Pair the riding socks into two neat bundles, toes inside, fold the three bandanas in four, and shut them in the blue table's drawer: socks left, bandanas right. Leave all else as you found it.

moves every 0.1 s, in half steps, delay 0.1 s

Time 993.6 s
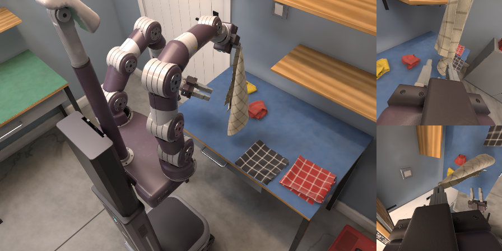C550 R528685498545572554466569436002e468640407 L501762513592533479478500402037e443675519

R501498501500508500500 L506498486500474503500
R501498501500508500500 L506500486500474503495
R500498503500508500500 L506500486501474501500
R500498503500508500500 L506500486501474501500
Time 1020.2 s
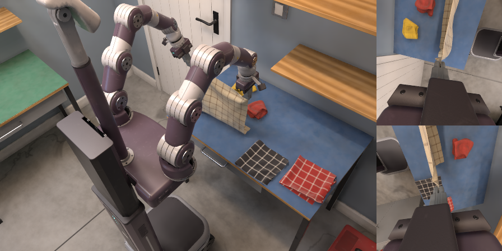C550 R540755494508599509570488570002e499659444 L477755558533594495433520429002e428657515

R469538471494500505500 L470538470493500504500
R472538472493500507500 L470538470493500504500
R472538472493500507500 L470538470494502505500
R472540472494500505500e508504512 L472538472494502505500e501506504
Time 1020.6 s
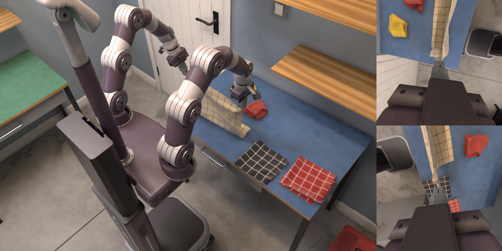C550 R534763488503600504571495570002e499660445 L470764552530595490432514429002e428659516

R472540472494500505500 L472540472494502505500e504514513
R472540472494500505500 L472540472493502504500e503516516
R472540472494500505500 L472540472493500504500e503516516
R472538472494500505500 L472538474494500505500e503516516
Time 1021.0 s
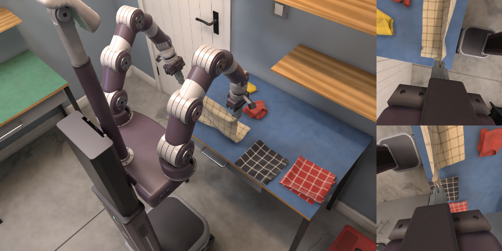C550 R528773483499600500571501570002e501662447 L465773546527595485431509429002e429662519

R473538470493500507500 L472538472494502505500e505518517
R473540470491500505500 L470540470496502504500e505520517
R472540472493500504500 L470538470496500504500e505520517
R470538473496500504500 L472536472494500505500e503522519
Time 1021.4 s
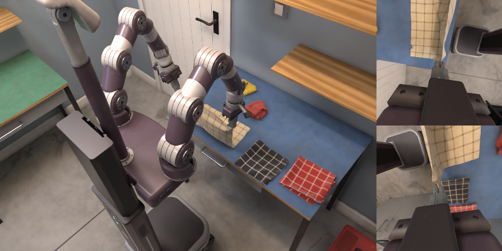C550 R522782477496600494571507570002e502666450 L459782540524595481430504429002e429665523

R470536470494500505500 L470536470493502504500e503524519
R470536470494500505500 L470536470494502503500e502524520
R470536470496500504500 L469536469496502504500e503524519
R469534469494498503500 L469536469496500504500e502526517
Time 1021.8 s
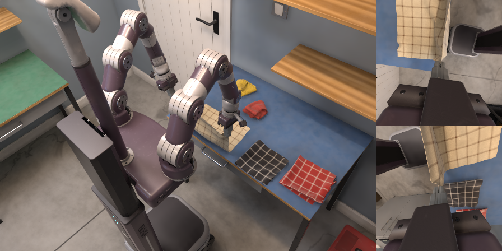C550 R516790471492599490571512570002e503670452 L452790534521595476429498430002e430670527

R469534469494498503500 L469534469496500504500e500528518
R469534469496500504500 L469534469494502505500
R469534469496500504500 L469534469494502505500
R469534469494500503500 L469534469496500504500
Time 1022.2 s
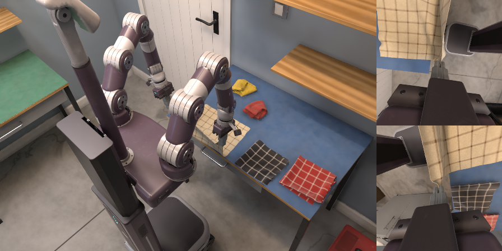C550 R509798464490599486570517570002e504675455 L446798527518594472429493430002e430676531

R468534467493500504500 L468532467494500503500
R468532467 L468532467494502503500
R470528470496500504500 L470530470496502504500
R474524475494500503500 L475524472496500504500
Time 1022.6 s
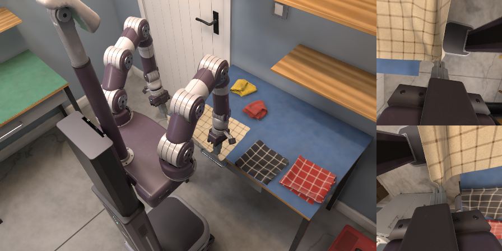C550 R502805458488598482569522569002e504680458 L439806521516593468428489431002e428683534

R481520479 L480518478497500503500
R485512484499500501500 L487512485
R492504491 L492504491
hold
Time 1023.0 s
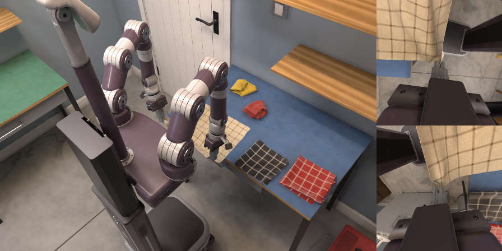C550 R499809455487597480569523568002e504683460 L436809518515593467428487431002e427686535

hold
L500500497499500501500
hold
hold
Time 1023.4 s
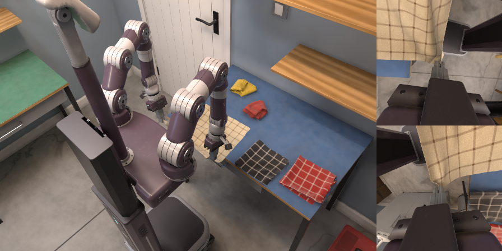C550 R499809454487597480569523568002e504683460 L436809518515593466428486431002e428686535

hold
R508492506501500499500 L505490506503500497500
R516484515504500499500 L512482513504500496500
R524478524506500497500 L519476521506498495500
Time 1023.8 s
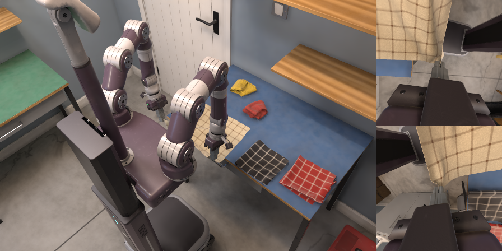C550 R501807456487597482569522569002e504682459 L438807519516593468428489431002e427684534

R530476530507498496500 L524474527507496493500
R532478533507498496500 L527478530508496490500
R534482534507498496500 L528482531508498490500
R535490536507498493500 L529488533507498493500
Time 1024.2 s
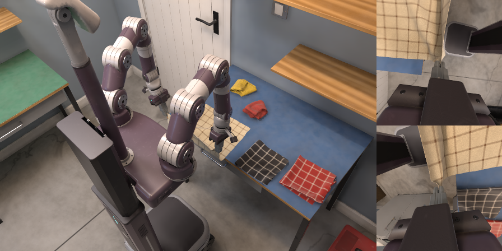C550 R508802464490599487569516570002e504678457 L443803526522594474429497429002e427680532

R534498534507498493500 L529496533507496493500
R535502536509500495500 L531500534505496493500
R536502537507500496500 L531502534505498493500
R536506537506498495500 L532506536506498495500
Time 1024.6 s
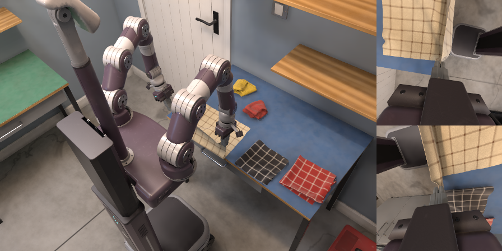C550 R516803472494600492569510572002e506680458 L450803534527594478431503428002e429681533

R536508537507498493500 L532508536506496495500
R535510539509498495500 L532508536506496495500
R533510537509498495500 L532510536506498495500
R533510537507500493500 L532510536506498495500
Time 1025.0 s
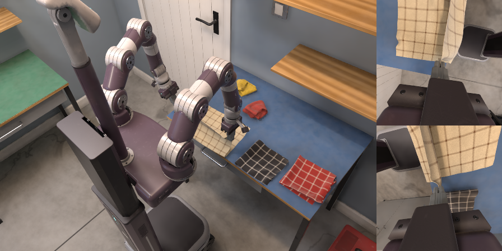C550 R524805481498600497568503573002e508684460 L457805542530594482432508427002e431685535

R533512537507500493500 L532510536506496495500
R532514536509498495500 L531512534504496496500
R531514534509498495500 L529514533504498496500
R529518533506498495500 L527518530503498497500
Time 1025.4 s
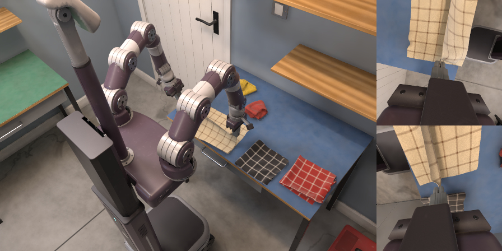C550 R531808489501600503568497573002e511689462 L464808550533593485434511426002e434690536

R528524531504498496500 L524522530503496497500
R528528531504498496500 L524526530
R528528531504498496500 L527528530504498499500
R528528531504498496500 L525530528504498499500
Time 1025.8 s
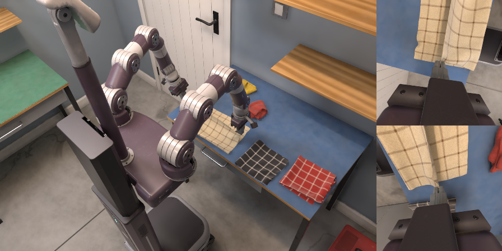C550 R537814497504600505567494574002e513697464 L470814557534593487435513425002e437697539

R527530530504498496500 L525528528
R527528530504498496500 L525526528503498500500
R527526530 L525526528503496503500
R527524527 L523524525501498504500
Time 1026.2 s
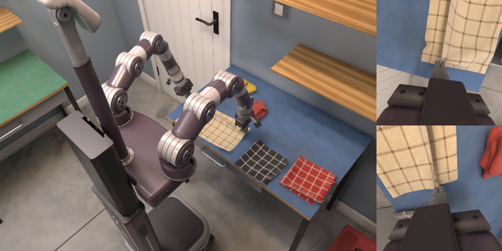C550 R543821504505600507566491575002e515707467 L475821563533594488437513424002e440706540

R524520524501498499500 L520520522501500504500
R516514518 L518514517501498504500
R509508510 L512508511501498504500
R507502505 L504502504
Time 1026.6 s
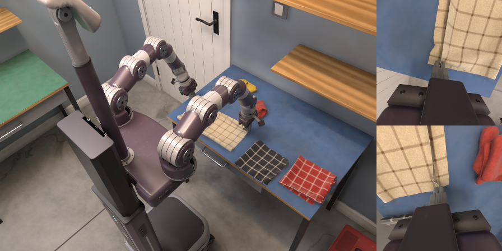C550 R547825508506600508565491575002e516714468 L479824568530595489437511423002e442712540

R501500499
R499498499501500499500
hold
hold
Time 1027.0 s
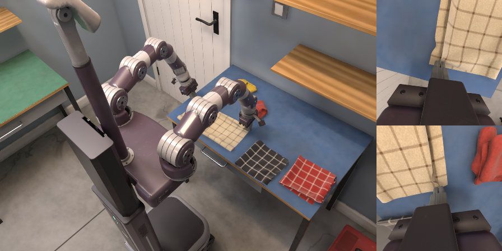C550 R547825509506599508565490575002e516715468 L479825568530595489437511424002e442712540

R504498499 L503498497
R511498501500500500514 L506498495501500499514
R513498502500500500508 L507496496501500499508
R511498506501500499503 L508496500500500500503
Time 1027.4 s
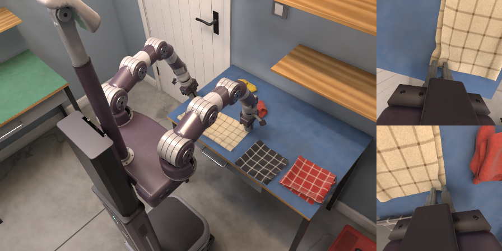C550 R549825509506600508565490575009e517716467 L480825568530595489437512424009e443712540

R508498506 L507498505
R507498507500500500511 L505498506500500500519
R507498507 L507498507
R507498507 L507498507
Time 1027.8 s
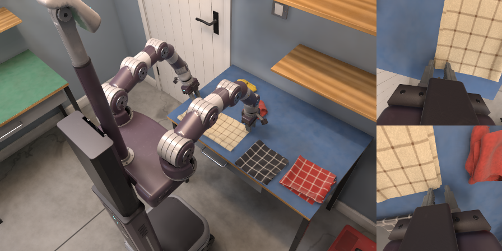C550 R551825511506600508565490575028e517718468 L482825569530595489437511424028e443714540

R511498509 L509498510
R514498512 L512498513
R515498516 L515498516
R515498516500500500505 L516496518501500499505
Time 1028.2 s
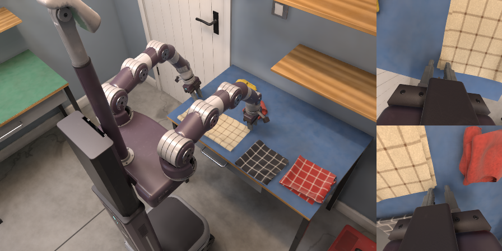C550 R554825514506600508565490575028e518721468 L484825572530595489437511424028e444716540

R512494513 L512494513
R508486509 L508486509500500500497
R504478504501500499497 L505480503
R500476500 L503474500
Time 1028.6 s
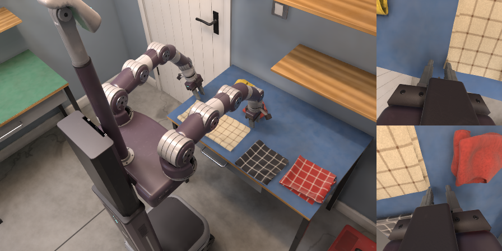C550 R556823517506599508565490575032e518724468 L487822575530595489437511423030e444718540

R499474499 L501472501
R501472499 L501472501
R501474499 L501476499
R500478497 L501478499
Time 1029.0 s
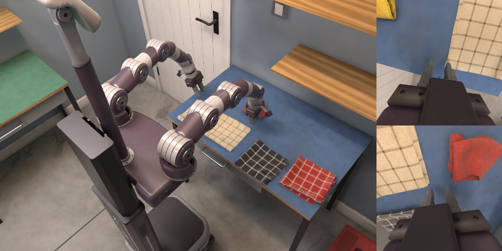C550 R556817517506599508565490575030e518719468 L488817576530595489437511424030e444713540

R499482499 L500482500
R499488499 L499488499
R499494499
L500496497
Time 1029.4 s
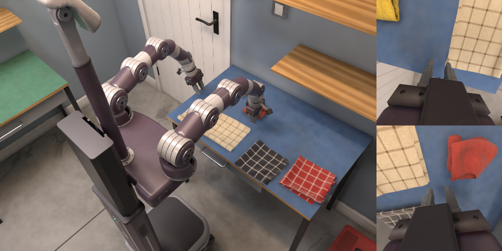C550 R556815517506599508565490575030e518717468 L488815576530595489437511423030e444712540

hold
hold
R490490495501508501500 L497492497
R481484493501516501504 L495486494500500500505
R471478489500526503500 L493480493
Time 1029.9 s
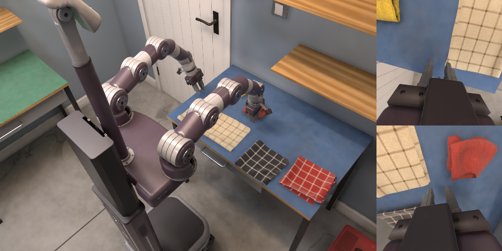C550 R555814517506599508569490571035e517714468 L488813576530595489437511424030e444710540

R464476487500532503500 L492478491500500500503
R461472487500534503500 L492476491
R461472487500534503500 L492476491500500500504
R463474485501534504500 L493474493
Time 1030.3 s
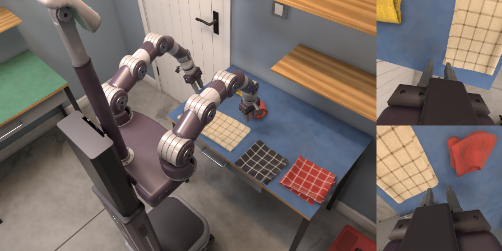C550 R547808515507600507585491552034e513704468 L486809574530595489437511423034e443704539

R461474487500534506500 L492476491
R462472488498532504500 L492476491
R462472488500532503500 L492476491
R461472487501534504500 L492476491
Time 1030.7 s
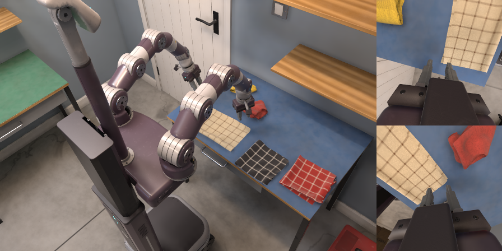C550 R539803512506600506596493529034e509695468 L484804573530595489437512423034e442699538

R461472487500534506504 L493476490500500500504
R463474485500534506500 L493474490
R462474488500534503500 L493476490
R462474488500534503500 L493476493
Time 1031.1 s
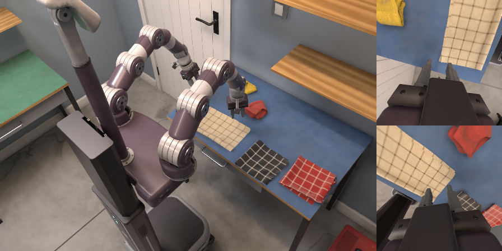C550 R531797510505600506600495503038e505687467 L483799571530595489437512423038e441693537

R461474487500534506500 L492476491
R462472488500534506500 L492476491
R464474487500532503500 L492476491500500500503
R465476488500530503500 L493476493
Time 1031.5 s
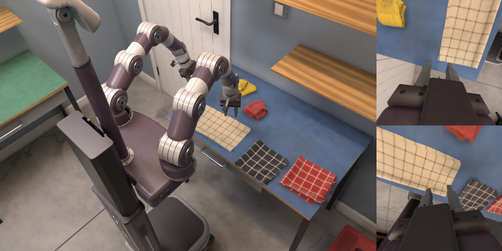C550 R522792507503600505597498477038e500680465 L481794570530595489437512423041e440689535

R469478490500528503500 L495478491
R476482492500520503500 L496484493
R483488493500512503500 L497490494
R493494495501506501500
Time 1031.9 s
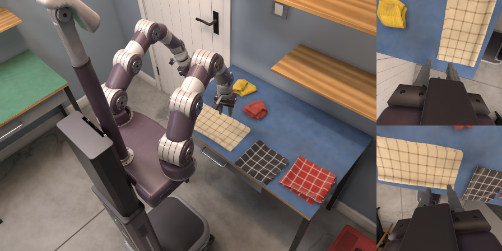C550 R517788506502600505592499462038e497676463 L481791569530595489437512423041e439685534

hold
hold
R499498499
B500501499
B501506491
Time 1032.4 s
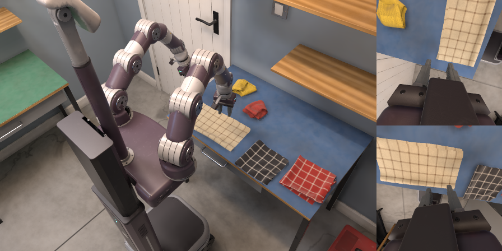C550 R517788506502600505592500461038e496676463 L481791569530595489437511423041e439685534

B503516476
L499498501 B505526460
B507535446
B508541438
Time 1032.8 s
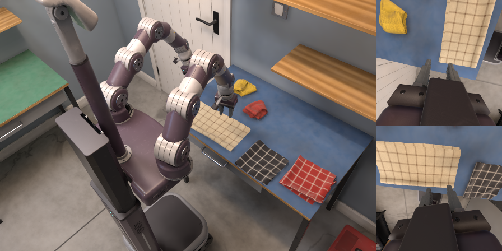C550 R519788504502600505589500455038e495676464 L487791569529595487432512428041e442686538

B509544434
B509542436
B508537442
B506530452
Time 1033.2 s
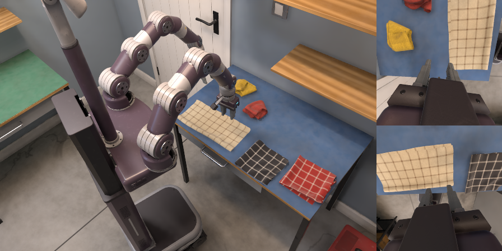C550 R521788501504600504578500437038e490676465 L504791572526595481418511444041e456686550

B504521467
B502511484
hold
hold
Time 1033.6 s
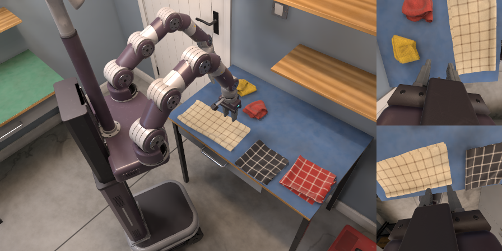C550 R523788499504600504572500431038e489676466 L512791571524595479413511451041e460685553

hold
hold
hold
hold
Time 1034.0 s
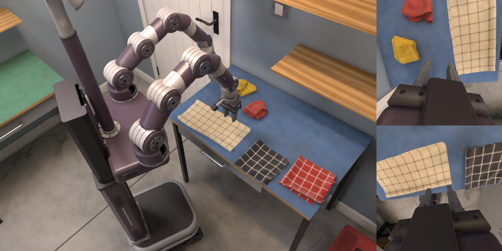C550 R523788499504600504572500431038e489676466 L512791570524595479414511451041e460685553

hold
hold
hold
L499498497
L503496495497498496500
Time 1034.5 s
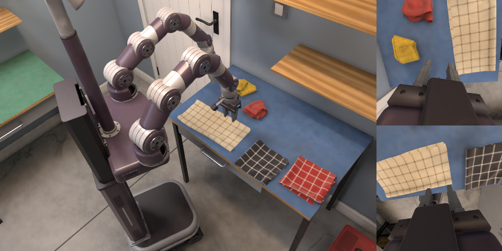C550 R523788499504600504572500431038e489676466 L512791570525595479414511451041e460685553

L509494491495494493500
L512490490494492490500
L514488489493490487500
L517486489492488485500
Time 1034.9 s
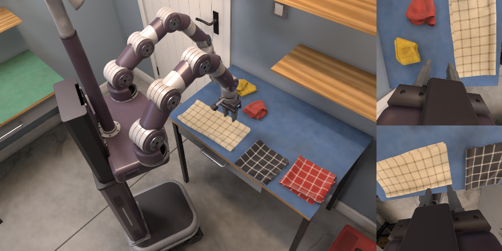C550 R523788499504600504572500431038e489676466 L514790569531592477417514447041e459685553

L520484492491486482500
L523480498490482479500
L525478504493478478500
L523476512497476476500
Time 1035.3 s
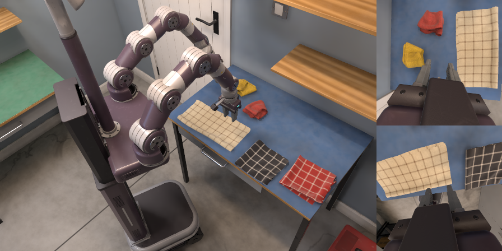C550 R523788499504600504572500431038e489676466 L519786568546585476426521436041e458683554

L520476522501474476500
L516478535507474479500
L507482548516474481500
Re500502500 L495488558527478487500e493488501
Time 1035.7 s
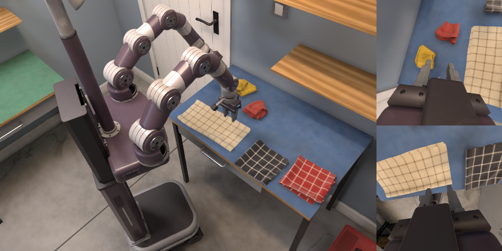C550 R523788499504600504572500431038e489676466 L523782575563577488444534424041e455682554

L481494560538488500500e495488497
L469502556546498510500e496488491
L459510544547508522500e498492490
L451512533545516530500e501490489
